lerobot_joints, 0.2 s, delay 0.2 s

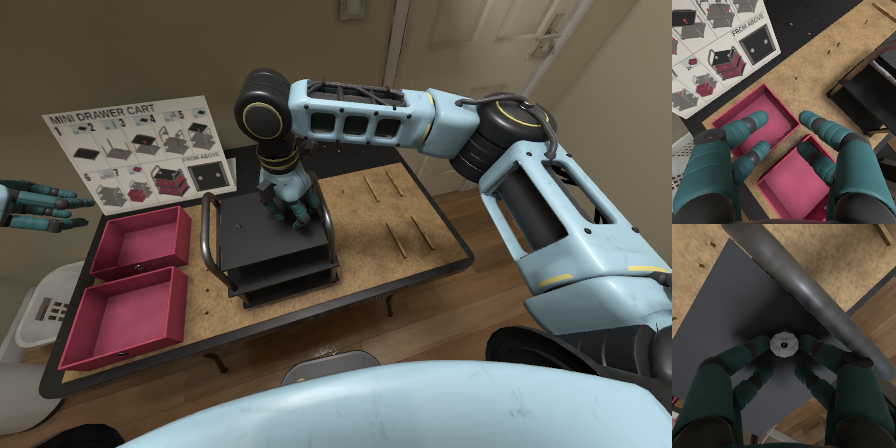R joints 93 14 -84 95 94 -97 -146, 417 19 229, 0 0 -100, -67 -74 0, 26, tips 18 -21 131, 19 22 131, -19 20 131, -19 -20 131. L joints 127 97 -112 108 104 -73 66, 469 409 278, 47 -33 -82, -58 -82 0, 30, tips 19 22 131, 19 -24 131, -19 -23 131, -19 22 131. Torso joints 645. Base. Camera 124 -12 595, 57 -11 -82, -19 -98 0
{"right_j1.pos": 93.5, "right_j2.pos": 14.4, "right_j3.pos": -83.8, "right_j4.pos": 95.5, "right_j5.pos": 94.0, "right_j6.pos": -96.7, "right_j7.pos": -146.3, "right_grip.pos": 24, "right_thumb_x.pos": 18.1, "right_thumb_y.pos": -21.0, "right_thumb_z.pos": 130.8, "right_index_x.pos": 18.6, "right_index_y.pos": 21.6, "right_index_z.pos": 130.7, "right_middle_x.pos": -18.6, "right_middle_y.pos": 19.6, "right_middle_z.pos": 131.2, "right_ring_x.pos": -18.6, "right_ring_y.pos": -20.1, "right_ring_z.pos": 130.9, "left_j1.pos": 127.3, "left_j2.pos": 97.3, "left_j3.pos": -112.5, "left_j4.pos": 107.9, "left_j5.pos": 104.0, "left_j6.pos": -72.8, "left_j7.pos": 66.2, "left_grip.pos": 27, "left_thumb_x.pos": 19.0, "left_thumb_y.pos": 22.4, "left_thumb_z.pos": 131.3, "left_index_x.pos": 18.6, "left_index_y.pos": -23.6, "left_index_z.pos": 131.4, "left_middle_x.pos": -18.6, "left_middle_y.pos": -23.0, "left_middle_z.pos": 131.2, "left_ring_x.pos": -18.6, "left_ring_y.pos": 22.4, "left_ring_z.pos": 130.6, "t1.pos": 645.5, "forward.pos": 0.0, "left.pos": 0.0, "turn_left.pos": 0.0}

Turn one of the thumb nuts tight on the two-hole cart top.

{"right_j1.pos": 93.5, "right_j2.pos": 14.4, "right_j3.pos": -83.8, "right_j4.pos": 95.5, "right_j5.pos": 94.0, "right_j6.pos": -96.6, "right_j7.pos": -146.3, "right_grip.pos": 6, "right_thumb_x.pos": 18.1, "right_thumb_y.pos": -7.1, "right_thumb_z.pos": 125.6, "right_index_x.pos": 18.6, "right_index_y.pos": 0.0, "right_index_z.pos": 122.2, "right_middle_x.pos": -18.6, "right_middle_y.pos": -2.2, "right_middle_z.pos": 121.9, "right_ring_x.pos": -18.6, "right_ring_y.pos": 1.6, "right_ring_z.pos": 122.4, "left_j1.pos": 127.3, "left_j2.pos": 97.3, "left_j3.pos": -112.5, "left_j4.pos": 107.9, "left_j5.pos": 104.0, "left_j6.pos": -72.8, "left_j7.pos": 66.2, "left_grip.pos": 27, "left_thumb_x.pos": 19.0, "left_thumb_y.pos": 22.6, "left_thumb_z.pos": 131.3, "left_index_x.pos": 18.6, "left_index_y.pos": -23.1, "left_index_z.pos": 131.5, "left_middle_x.pos": -18.6, "left_middle_y.pos": -23.6, "left_middle_z.pos": 131.3, "left_ring_x.pos": -18.6, "left_ring_y.pos": 22.6, "left_ring_z.pos": 130.6, "t1.pos": 645.5, "forward.pos": 0.0, "left.pos": 0.1, "turn_left.pos": 0.0}
